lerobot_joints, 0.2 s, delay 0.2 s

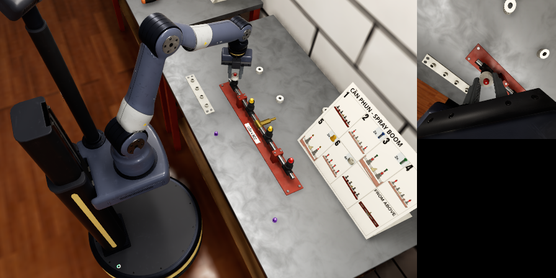R joints -16 35 74 0 70 135, 533 139 119, 0 0 -100, 88 -48 0, 29. Torso joints 473. Base. Camera 57 -695 1130, 22 50 -84, 92 -40 0
{"j1.pos": -16.4, "j2.pos": 35.1, "j3.pos": 74.3, "j4.pos": -0.2, "j5.pos": 70.5, "j6.pos": 135.0, "grip.pos": 26, "t1.pos": 472.7, "forward.pos": 0.0, "left.pos": 0.0, "turn_left.pos": 0.0}

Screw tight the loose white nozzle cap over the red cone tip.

{"j1.pos": -16.5, "j2.pos": 35.1, "j3.pos": 74.2, "j4.pos": -0.2, "j5.pos": 70.6, "j6.pos": 137.8, "grip.pos": 39, "t1.pos": 472.8, "forward.pos": 0.1, "left.pos": -0.1, "turn_left.pos": 0.0}
